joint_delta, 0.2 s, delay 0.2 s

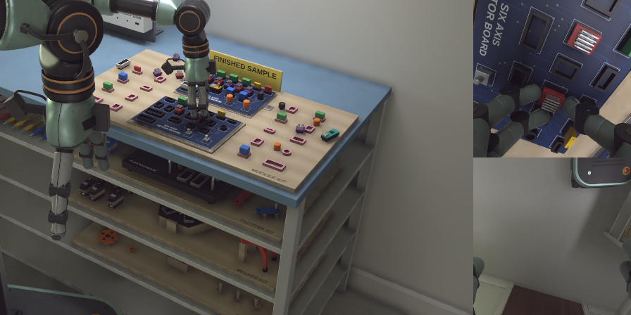R joints -24 88 132 72 -74 -46, 328 -369 1069, 0 0 -100, 0 100 0, 126, tips 0 -75 146, 12 74 147, -12 74 147. L joints -11 13 96 16 -77 -90, 386 293 824, 14 -7 -99, 2 100 -6, 15, tips 0 18 145, 12 -19 146, -12 -9 144. Torso joints 877. Base. Camera 586 -1018 1584, -7 83 -55, 99 13 6

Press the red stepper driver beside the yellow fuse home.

R518462498488463486500 L542488506506379509512t500505500i500497500m500489502 B500500500
